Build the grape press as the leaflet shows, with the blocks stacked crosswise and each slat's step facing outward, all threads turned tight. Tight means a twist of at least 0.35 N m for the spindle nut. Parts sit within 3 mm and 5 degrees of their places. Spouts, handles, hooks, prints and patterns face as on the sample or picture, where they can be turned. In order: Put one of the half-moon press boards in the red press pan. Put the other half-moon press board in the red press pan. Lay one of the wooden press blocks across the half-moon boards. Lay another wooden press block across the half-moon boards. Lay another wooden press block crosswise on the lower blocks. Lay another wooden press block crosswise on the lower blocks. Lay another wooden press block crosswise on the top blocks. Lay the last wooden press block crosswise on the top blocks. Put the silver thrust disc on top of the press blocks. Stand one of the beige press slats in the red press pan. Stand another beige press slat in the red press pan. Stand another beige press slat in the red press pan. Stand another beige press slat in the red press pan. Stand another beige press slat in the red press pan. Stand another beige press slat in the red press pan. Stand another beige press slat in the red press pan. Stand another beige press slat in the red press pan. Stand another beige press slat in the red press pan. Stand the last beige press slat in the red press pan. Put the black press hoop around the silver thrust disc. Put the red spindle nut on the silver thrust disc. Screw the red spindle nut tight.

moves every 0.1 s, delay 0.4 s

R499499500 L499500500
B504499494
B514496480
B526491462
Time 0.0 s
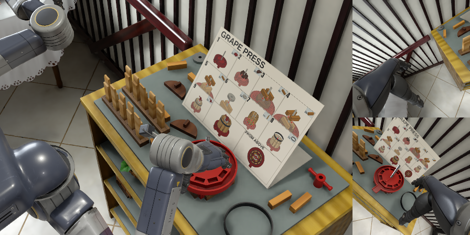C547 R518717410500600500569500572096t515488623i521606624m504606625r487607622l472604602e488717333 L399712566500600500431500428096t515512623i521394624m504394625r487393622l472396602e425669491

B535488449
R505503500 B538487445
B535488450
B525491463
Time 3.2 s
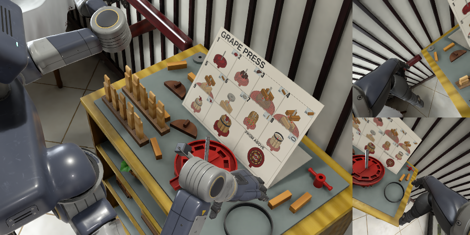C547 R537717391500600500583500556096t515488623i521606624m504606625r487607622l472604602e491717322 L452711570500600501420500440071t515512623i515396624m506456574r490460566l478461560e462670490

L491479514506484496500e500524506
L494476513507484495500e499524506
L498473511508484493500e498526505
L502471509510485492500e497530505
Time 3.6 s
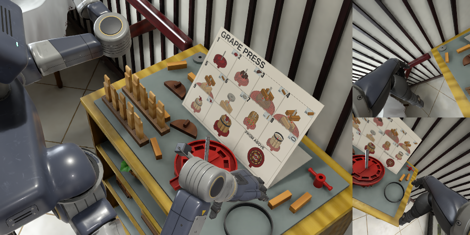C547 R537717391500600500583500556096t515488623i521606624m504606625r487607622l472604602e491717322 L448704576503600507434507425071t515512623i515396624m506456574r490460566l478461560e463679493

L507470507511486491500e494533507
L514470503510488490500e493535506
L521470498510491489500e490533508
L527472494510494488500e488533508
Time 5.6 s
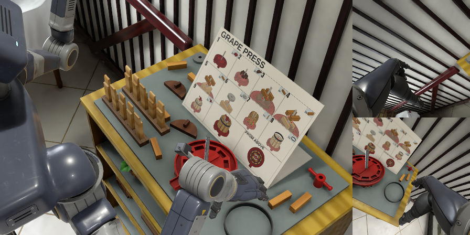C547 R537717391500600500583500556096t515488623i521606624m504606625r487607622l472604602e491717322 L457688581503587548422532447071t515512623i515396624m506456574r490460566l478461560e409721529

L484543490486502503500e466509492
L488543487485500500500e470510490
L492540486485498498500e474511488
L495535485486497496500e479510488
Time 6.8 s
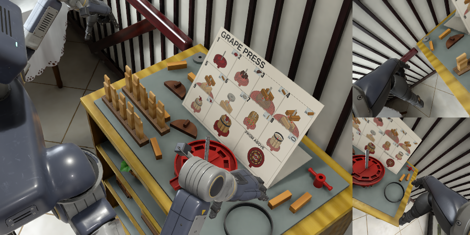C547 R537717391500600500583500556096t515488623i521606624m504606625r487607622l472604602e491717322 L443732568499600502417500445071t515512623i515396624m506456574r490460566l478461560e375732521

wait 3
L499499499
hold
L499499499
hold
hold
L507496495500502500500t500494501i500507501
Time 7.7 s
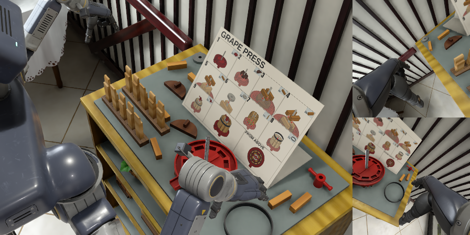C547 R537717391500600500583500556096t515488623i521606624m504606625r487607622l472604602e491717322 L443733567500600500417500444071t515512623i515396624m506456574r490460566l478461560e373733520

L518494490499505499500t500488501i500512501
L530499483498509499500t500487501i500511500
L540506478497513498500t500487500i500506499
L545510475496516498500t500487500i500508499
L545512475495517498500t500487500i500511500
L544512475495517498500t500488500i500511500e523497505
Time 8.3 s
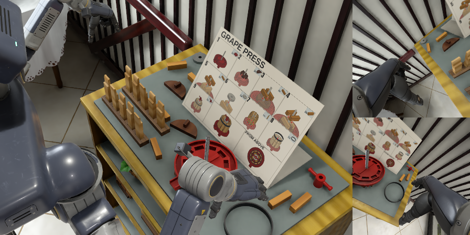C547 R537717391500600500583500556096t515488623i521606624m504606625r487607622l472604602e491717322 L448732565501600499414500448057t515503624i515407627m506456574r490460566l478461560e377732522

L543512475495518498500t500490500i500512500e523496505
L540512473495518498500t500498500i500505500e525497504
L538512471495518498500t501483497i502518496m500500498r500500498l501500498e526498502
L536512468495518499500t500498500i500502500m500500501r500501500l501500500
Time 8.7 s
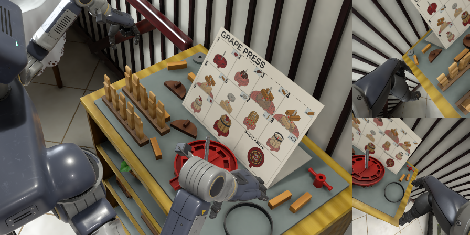C547 R537717391500600500583500556096t515488623i521606624m504606625r487607622l472604602e491717322 L468737554501600492405499470035t515487624i515419625m506456574r490460566l478461560e388731524

L533512465495517500500t500498500i500503500m500500501r500501500
L530512463495517500500t499505501i498494501r500500501
L528512461495518500500i499497500
L527512458495518500500
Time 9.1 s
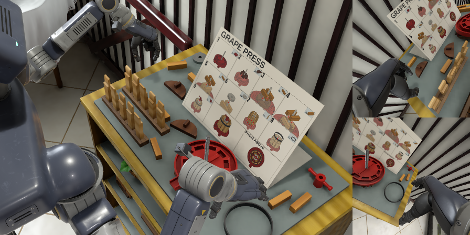C547 R537717391500600500583500556096t515488623i521606624m504606625r487607622l472604602e491717322 L483741543500599485400499494021t515478624i516430625m506456573r490460566l479461559e396730525

L525513456495517501500e528496495
L524513455495517501500e529495493
L524513456495516501500e531495490
L522514460496514501500e530495489
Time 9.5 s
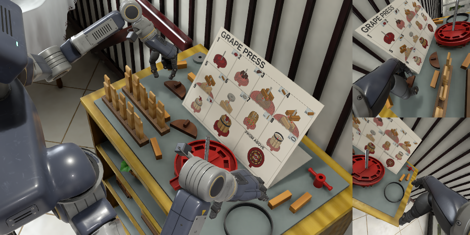C547 R537717391500600500583500556096t515488623i521606624m504606625r487607622l472604602e491717322 L498748524493597477403499524020t515478624i515429625m506456574r490460566l479461559e411729523

L518514466497512501500
L512513476498508501500
L507512485499504500500
L502508494499501500500
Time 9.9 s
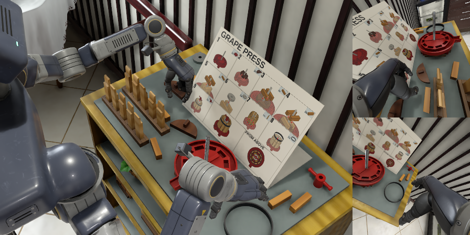C547 R537717391500600500583500556096t515488623i521606624m504606625r487607622l472604602e491717322 L509754504485595473412500548021t515478624i515428625m506456574r490460566l479461559e424727519

L499503499
hold
hold
hold
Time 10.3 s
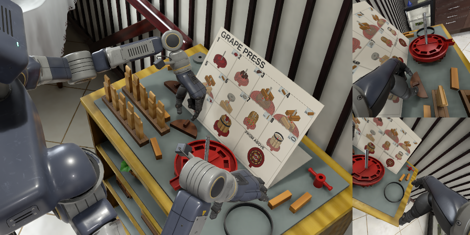C547 R537717390500600500583500556096t515488623i521606624m504606625r487607622l472604602e491717322 L514760495480594472418500557021t515478624i515428625m506456574r490460566l479461559e430727516

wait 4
L498509500500502500500t500495500i500504500
L498518500500504500500
L499519500t500495500i500504500
L499515500t500496500i500504500
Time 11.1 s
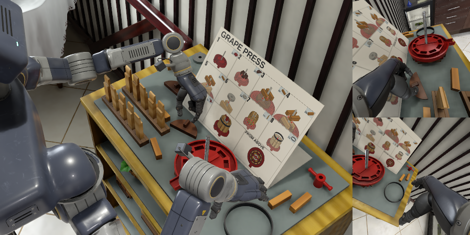C547 R537717391500600500583500556096t515488623i521606624m504606625r487607622l472604602e491717322 L514760495480594472418500557021t515478624i515428625m506456574r490460566l479461559e429727516

L498508500t500496500i500504500
Lt500496500i500504500
L499500500t500496500i500504500
Lt500496500i500504500
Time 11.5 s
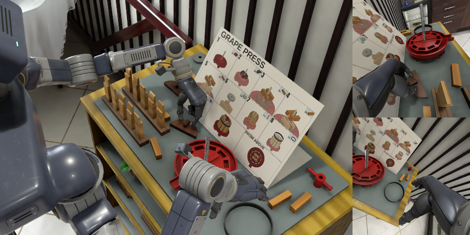C547 R537717391500600500583500556096t515488623i521606624m504606625r487607622l472604602e491717322 L514767495479594472420500560014t515473624i515432625m506456574r490460566l479461559e430729514

Lt500495500i500504500
Lt499495500i500504500
Lt499495500i500504500
Lt499495499i500505500
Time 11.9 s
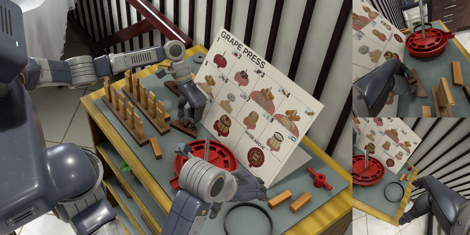C547 R537717391500600500583500556096t515488623i521606624m504606625r487607622l472604602e491717322 L514768495479594472420500560007t515469625i515437625m506456574r490460566l479461559e430729514

Lt499497499i500502500
L499498500t500492497i501507497m500500498r500500498l500500499
L498489499500499499500t501487495i502512495m500500497r500500497l500500497
L499479498500496499500m500500497
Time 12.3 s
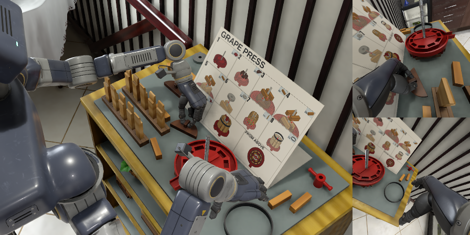C547 R537717391500600500583500556096t515488623i521606624m504606625r487607622l472604602e491717322 L514768495479594472420500560002t516465625i516441626m506456574r490460566l479461559e430729514

L499475495500489500500t501492498i501506498m500500497r500500497l501500497
L500476490500484500500t501494498i501505498m500500497r500500497
L500480486500482500500m500500497r500500497l500500498e487507502
L501484483500481500500t501493498i501507498m500500497r500500497l500500498e489507501
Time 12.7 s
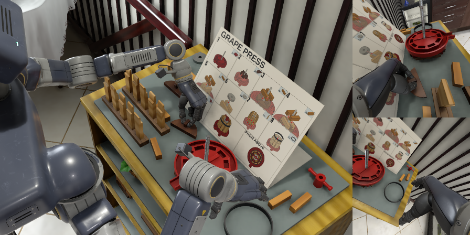C547 R537718391500600500583500556096t515488623i521606624m504606625r487607622l472604602e491717322 L514765495480594472419500558000t515464624i516442625m506456572r490460564l479460557e429729515

L502488482500481500500t501491497i501509497m500500497l500500498
L502490480499481500500t501490497i501510497m500500497r500499498l500499498
L502492480499480500500t502488496i502511496m500500497r499499498l500499498
L502493480500480500500t502490497i502510497m500500497
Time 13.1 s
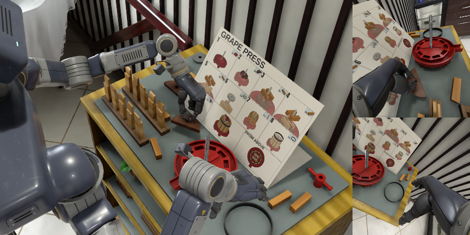C547 R537717390500600500583500556096t515488623i521606624m504606625r487607622l472604602e491717322 L515756490487594469407500538000t515464624i516441625m506456569r491460561l479460555e424732516

L502494480500481500500t502488496i502511496r500499498l500499499
L502494480500481500500t502487496i502512496m500499498l500499499
L502495479500481500500t502486495i502513495r500499499
L502495479500481500500t501488496i501512496r499498499
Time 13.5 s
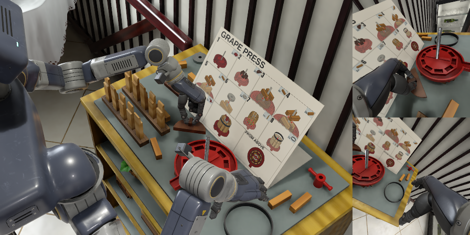C547 R537717391500600500583500556096t515488623i521606624m504606625r487607622l472604602e491717322 L516752481497594466400500509000t515464624i516442625m506456565r490459558l479459552e422736513

L502496478500481500500t501489497i501510497
L502496478500481500500t501491497i501509497
L503497476500481500500t501493498i501508497e518498488
L504499476500481500500t501494499i501506498e520497487
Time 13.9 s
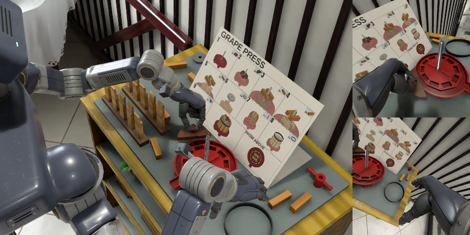C547 R537717391500600500583500556096t515488623i521606624m504606625r487607622l472604602e491717322 L518750472507594467402500481000t516463624i516442625m506455563r490458556l478458551e424739508

L504503480500486500500m500501501r500500501e516498487
L504507484500492500500m500501502l500500501
L502505491500496500500i501505498
Lr500500501
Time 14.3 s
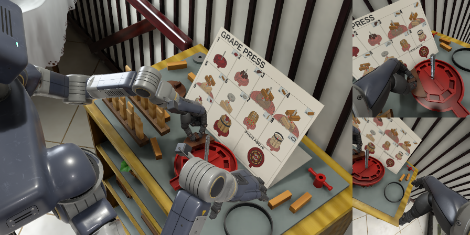C547 R537717390500600500583500556096t515488623i521606624m504606625r487607622l472604602e491717322 L520748462516594470411500454001t515464624i516442625m506455562r490457556l478458551e431738502

Li501506498m500500501
Ll501501501
hold
L498503499499500500500
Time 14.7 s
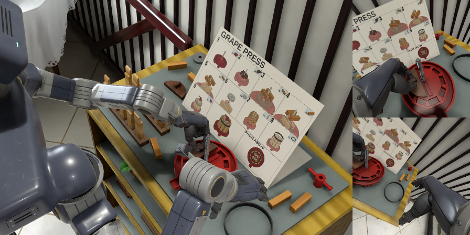C547 R537717390500600500583500556096t515488623i521606624m504606625r487607622l472604602e491717322 L522751456519594472417500444000t516464625i516441625m507456564r490457557l478458552e434738499

L497506499
L498507499
L499505499
L499503498
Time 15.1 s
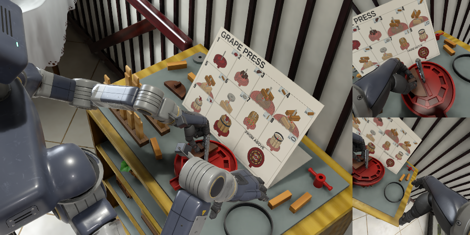C547 R537717391500600500583500556096t515488623i521606624m504606625r487607622l472604602e491717322 L522751456519594472417500444000t516464625i516441625m507456565r490457558l478459553e434739499

L500501498
L500501499
L499501500
hold
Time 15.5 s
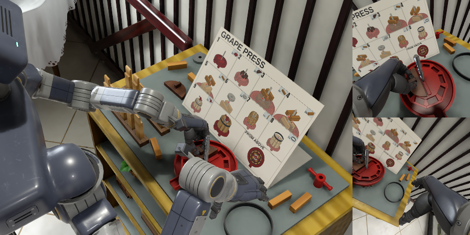C547 R537717391500600500583500556096t515488623i521606624m504606625r487607622l472604602e491717322 L522754456519594471417499444000t516464625i516441625m507456565r490457558l478459553e433740498

hold
Lt501497499i500503499
Lt499500500i500501500
Lt500502500i500499500
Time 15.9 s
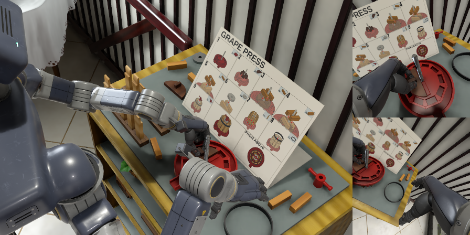C547 R537717390500600500583500556096t515488623i521606624m504606625r487607622l472604602e491717322 L522754455519594471417499444001t516464625i516440625m507456565r490457558l478459553e433740498

Lt500503500i500497500
Lt500504500i500496500
Lt500511500i500492500m500500502r500500502l500500502
Lt499521500i499485500l501502503
Lt499525499i499481500m500502504r500503504l501502503
Lt498521498i499483499m500500506r500502504l501501503
Lt499510499i500488499m500500506r500499503l500500502
Lt500497500r500499503l500500502
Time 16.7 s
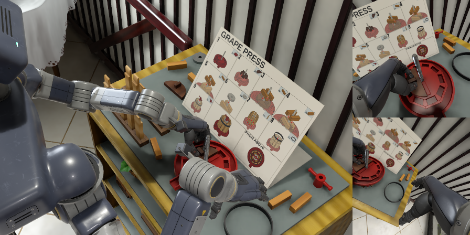C547 R537717391500600500583500556096t515488623i521606624m504606625r487607622l472604602e491717322 L522754456519594471417499444011t516470624i516434625m507456566r490458559l478459554e433740498

L499499500t500493501m500500502r500500502l500500502
Lt500493501i500503501r500501502
Li500506501
Li500508500r500501501
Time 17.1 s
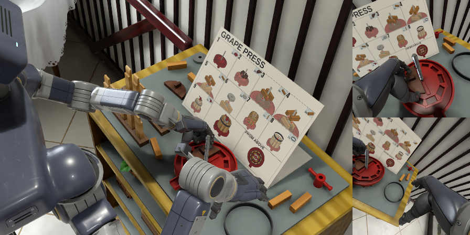C547 R537717390500600500583500556096t515488623i521606624m504606625r487607622l472604602e491717322 L522754455519594471417499444042t515493623i515414625m507456573r490459563l479461557e433740498

Li500507500
hold
hold
hold
